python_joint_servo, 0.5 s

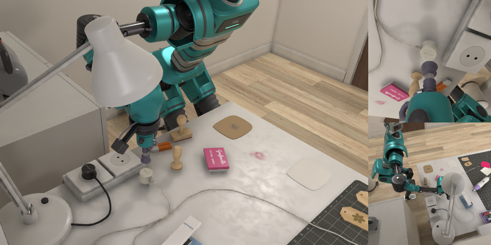R joints 70 97 -45 78 -83 84 -139, 353 -544 77, 0 0 -100, -85 -53 0, 40. Torso joints 319. Camera 888 -941 663, -59 57 -58, 67 74 4
arm.servo_j([1.221, 1.691, -0.788, 1.361, -1.449, 1.474, -2.420])
arm.gripper.move(0.040)
torso.move(0.319)

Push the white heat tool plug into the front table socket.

arm.servo_j([1.215, 1.675, -0.781, 1.341, -1.462, 1.472, -2.419])
